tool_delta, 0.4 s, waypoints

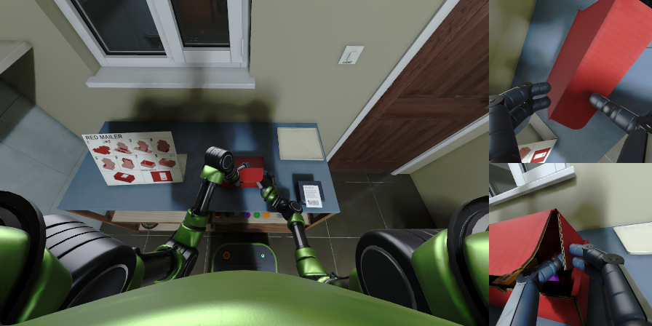R 95 809 407, -25 5 97, 96 12 25, 0, tips 0 -8 144, 12 6 144, -12 8 145. L -50 727 386, 5 81 58, 37 52 -77, 53, tips 0 35 133, 12 -34 134, -12 -34 133. Base. Camera 911, 0 87 50, 100 0 0

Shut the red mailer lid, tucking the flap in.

R499500500500500500500t500521488i500492498m500486493 L519513525495497509501t500500500i500500500m500500500 B500500500
